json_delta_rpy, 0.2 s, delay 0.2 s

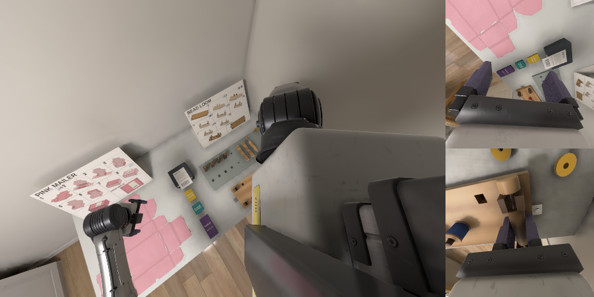R -190 -322 51, 0 0 -100, -78 -63 0, 22. L 497 4 328, 0 0 -100, 0 -100 0, 94. Base. Head -86 69. Camera 164 -56 975, 3 -36 -93, -100 -7 0

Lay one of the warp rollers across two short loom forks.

{"right": {"position": {"x": 0.1, "y": 0.0, "z": 4.5}, "grip": 0.39}}
